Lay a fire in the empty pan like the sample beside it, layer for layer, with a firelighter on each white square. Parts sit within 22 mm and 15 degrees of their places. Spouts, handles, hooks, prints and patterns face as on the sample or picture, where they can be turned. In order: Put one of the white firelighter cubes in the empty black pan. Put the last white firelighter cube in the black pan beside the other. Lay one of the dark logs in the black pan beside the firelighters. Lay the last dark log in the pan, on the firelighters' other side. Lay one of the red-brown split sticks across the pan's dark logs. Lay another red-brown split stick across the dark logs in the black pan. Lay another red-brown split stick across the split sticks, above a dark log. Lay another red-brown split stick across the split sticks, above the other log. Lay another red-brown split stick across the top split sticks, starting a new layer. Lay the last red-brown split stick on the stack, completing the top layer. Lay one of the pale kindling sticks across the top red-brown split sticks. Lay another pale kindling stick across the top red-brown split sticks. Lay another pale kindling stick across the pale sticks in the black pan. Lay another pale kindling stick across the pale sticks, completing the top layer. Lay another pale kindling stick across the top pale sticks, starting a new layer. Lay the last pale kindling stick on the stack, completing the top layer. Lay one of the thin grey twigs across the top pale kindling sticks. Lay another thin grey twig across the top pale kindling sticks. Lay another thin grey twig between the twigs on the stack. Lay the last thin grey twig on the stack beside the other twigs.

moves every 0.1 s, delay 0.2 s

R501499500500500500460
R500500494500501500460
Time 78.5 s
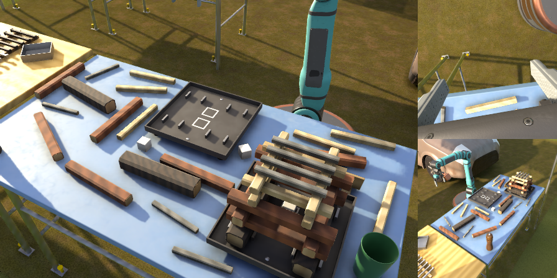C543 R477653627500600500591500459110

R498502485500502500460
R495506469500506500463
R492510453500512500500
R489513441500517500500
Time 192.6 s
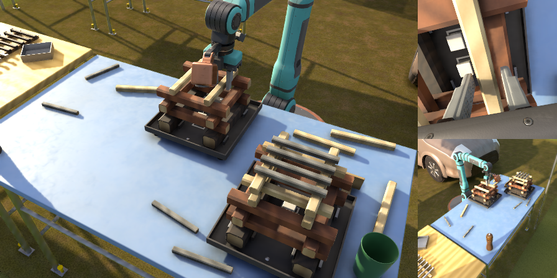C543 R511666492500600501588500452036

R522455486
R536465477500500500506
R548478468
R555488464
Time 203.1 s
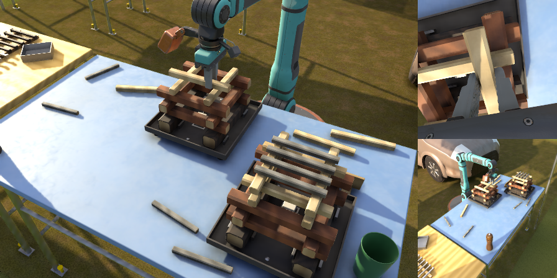C543 R502656479500600500453500412021

R492512506
R495515505
R498512503
R499507501500500500515
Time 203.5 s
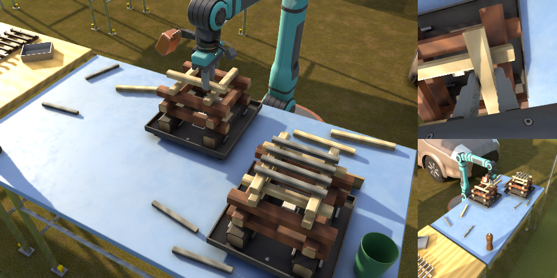C543 R500659480500600500453500412021

hold
hold
hold
R501499501
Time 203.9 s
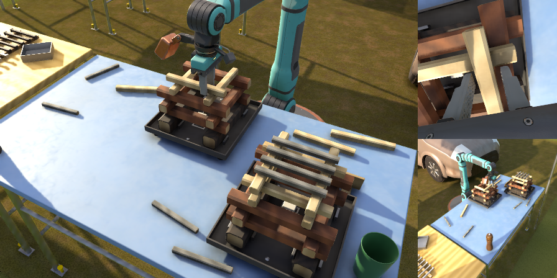C543 R499662480500600500453500412036

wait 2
R501489501
R503477501
R509463500
R518457499
R535467497500501500500
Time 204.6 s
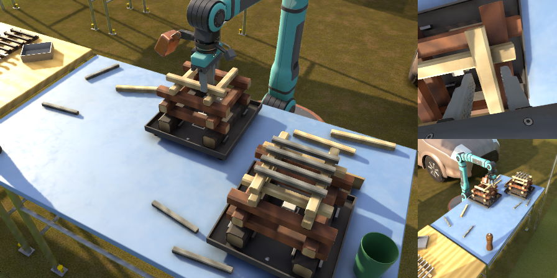C543 R500658480500600500453500412036

R550483496
R561502494
R565516494500500500506
R566525494
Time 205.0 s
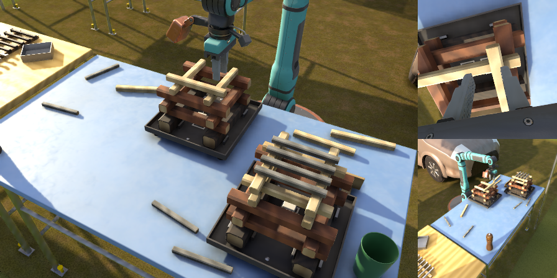C543 R512648479500600500452500412036

R565530494
R564532494
R563534494
R563535495
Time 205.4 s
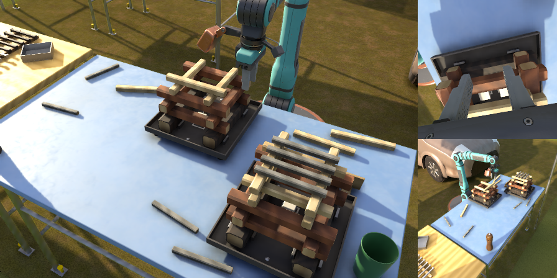C543 R533656477499600501452500412042

R562536495
R562537495
R561537494500501499500
R561538494
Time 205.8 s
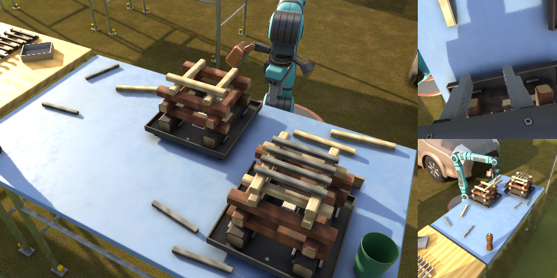C543 R555668475499600501452500412042

R560539494
R560540494
R559541495
R555541495
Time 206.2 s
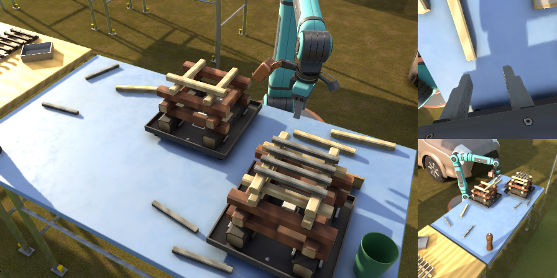C543 R575681473499600501451500413042

R550540496
R537535497
R524528498
R512517499
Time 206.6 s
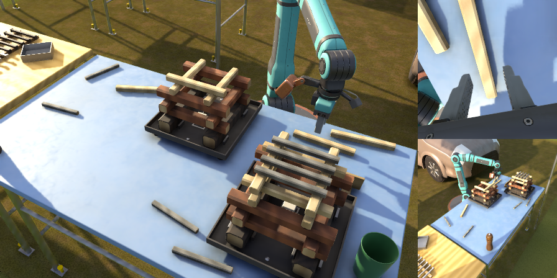C543 R593695471499600501451500413042

hold
hold
hold
hold
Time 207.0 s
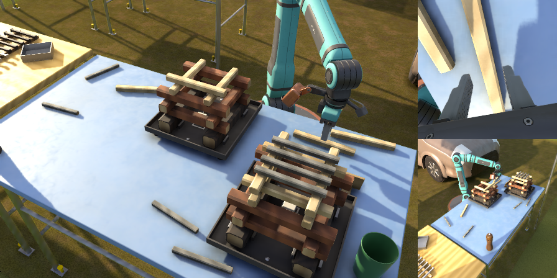C543 R598701470500600501451501413042

hold
hold
R499499502
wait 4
R499507501
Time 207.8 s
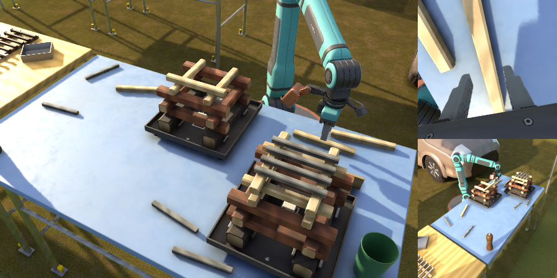C543 R597701471500600501451501413042

R498514501
R498521501
R499523501
R500520501
R500514501
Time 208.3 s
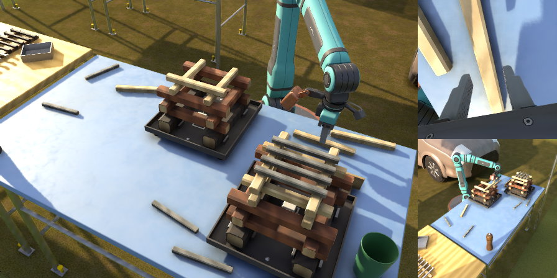C543 R597705471500600501451501413042

hold
R500502501
R500500501
R500499501500500500460
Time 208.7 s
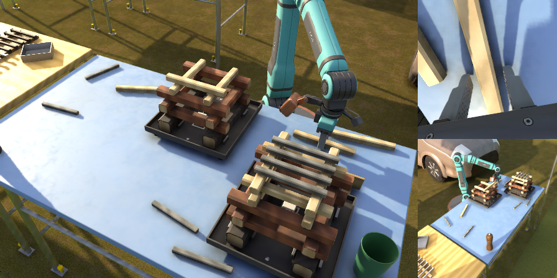C543 R597711471500600501451501413042

R500499501500500500460
R500499501499500500460
hold
R500498501
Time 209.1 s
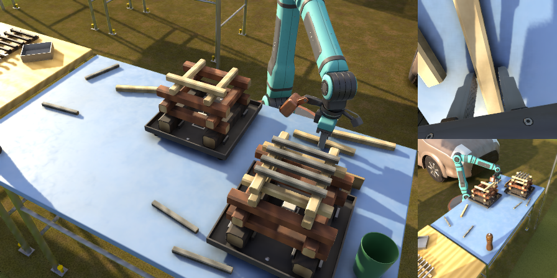C543 R597711471500600501451501413021

R500489501
R499478501
R498460502
R496446503
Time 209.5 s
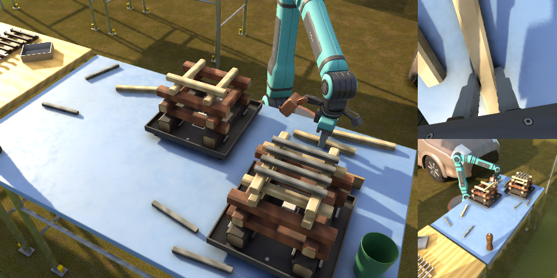C543 R597711471500600500451500413021

R492435505
R487433507
R479435511
R472439514
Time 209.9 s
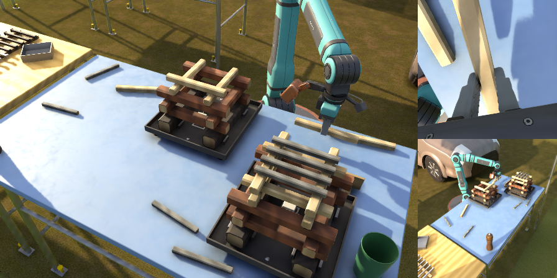C543 R596695471500600500451500413021

R462445519
R455452522
R449460525
R446467527
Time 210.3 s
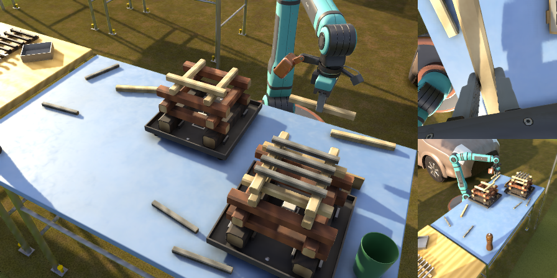C543 R587674475501600500451500413021

R443474528
R440478529
R439482529501499501500
R438485530
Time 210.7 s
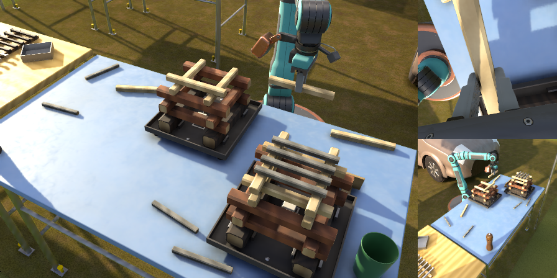C543 R569662484501600500451500413021

R438487530
R438489531
R437490531
R437492530
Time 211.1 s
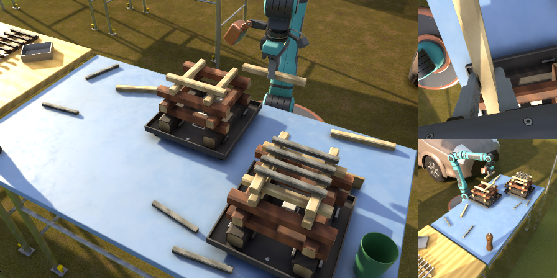C543 R549656493501600500452501412021

R437494530
R437496530
R439499530
R444502527
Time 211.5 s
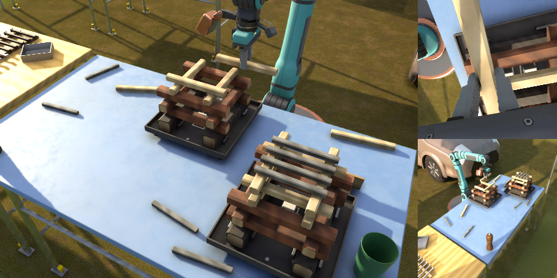C543 R527653503501600500452501412021

R457507521
R472511514
R486509508
hold
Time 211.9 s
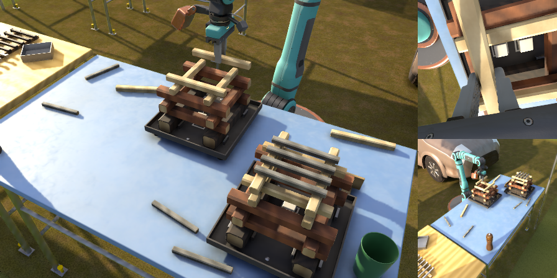C543 R508654512501600500452501412021

hold
hold
hold
hold
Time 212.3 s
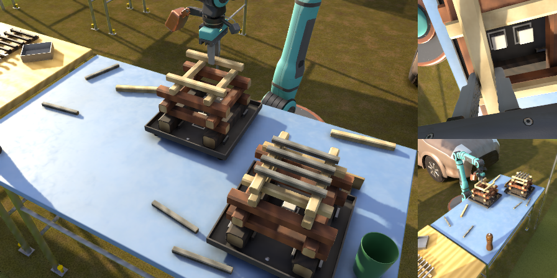C543 R505656513500600501452501412021

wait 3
R501506501
R501513501
R501515501
R501512500
R501507500
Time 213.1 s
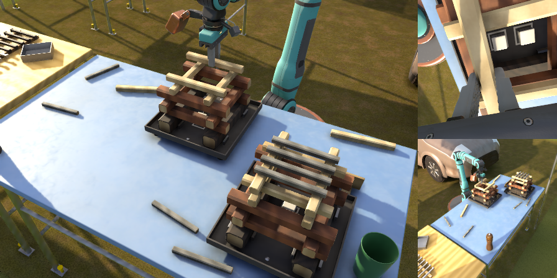C543 R505659513500600501452501412021

R501504501500500500515
R501502501
R501500501
hold
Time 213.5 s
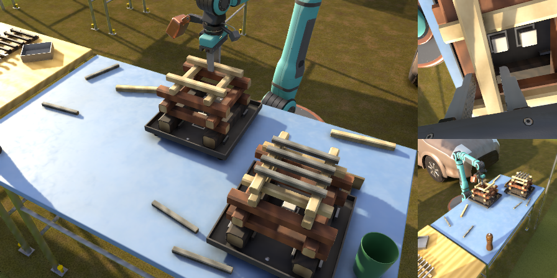C543 R505662513500600501452501412036

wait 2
R501489501
R502478500
R508465498499499500500
R517459496
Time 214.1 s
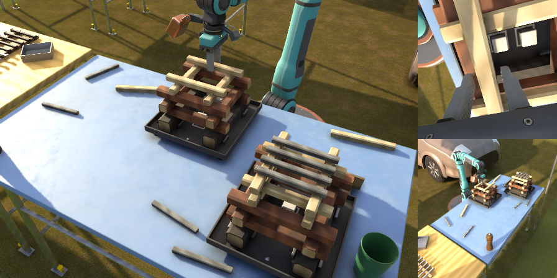C543 R505661513500600501452501412036

R533465491500498500500
R547477486
R558494482500498500500
R562505481500498500506
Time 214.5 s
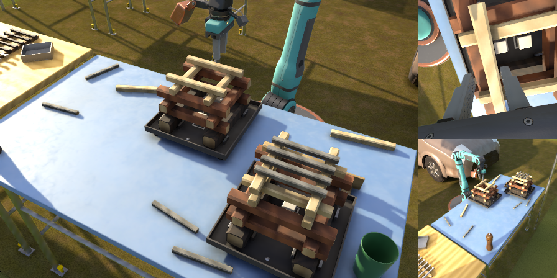C543 R512649511500600500454500411036

R564514481
R564519481
R563522481499499499500
R562524482499498499500
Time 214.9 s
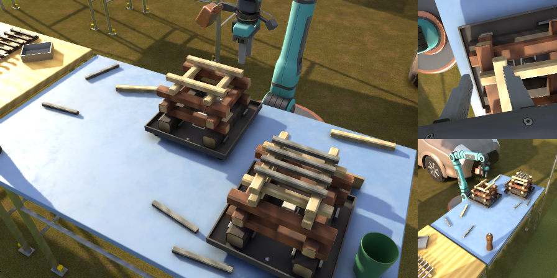C543 R532650505499600501455500411042

R562525482
R561526482500498499500
R561527481500498499500
R561527481
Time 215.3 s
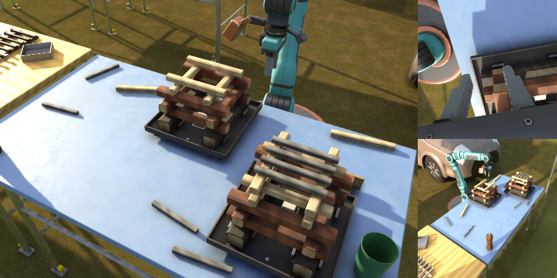C543 R553658498499600500457500410042

R561528481499498499500
R561528482
R561529482500498499500
R561529482
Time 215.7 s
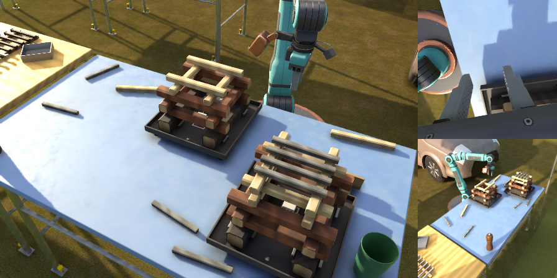C543 R573667492499600500459500409042

R560530482500498499500
R560530482
R560530482500498499500
R560531482
